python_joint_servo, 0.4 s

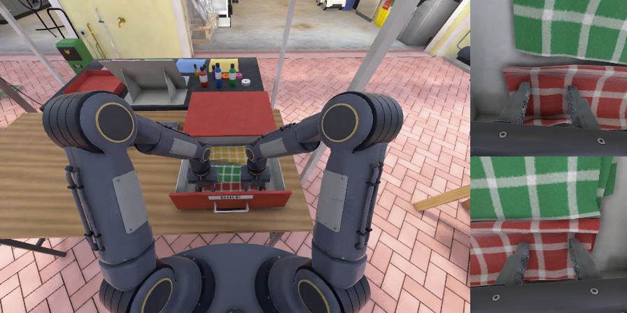R joints -23 42 -6 109 -17 43 33, 394 -75 35, -12 2 -99, 2 -100 -2, 50. L joints -21 39 -10 112 -16 41 28, 391 120 36, -11 -2 -99, 2 -100 2, 45. Torso joints 465. Base. Head 0 52. Camera 48 0 693, 62 0 -78, 0 -100 0
right.servo_j([-0.408, 0.739, -0.100, 1.897, -0.305, 0.755, 0.571])
right.gripper.move(0.050)
left.servo_j([-0.366, 0.676, -0.180, 1.958, -0.282, 0.720, 0.486])
left.gripper.move(0.045)
torso.move(0.465)
base.move(0.000, 0.000, 0.000)
head.move(-0.001, 0.900)

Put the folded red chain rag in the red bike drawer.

right.servo_j([-0.402, 0.742, -0.098, 1.898, -0.303, 0.750, 0.567])
left.servo_j([-0.356, 0.681, -0.181, 1.955, -0.282, 0.726, 0.476])
left.gripper.move(0.051)
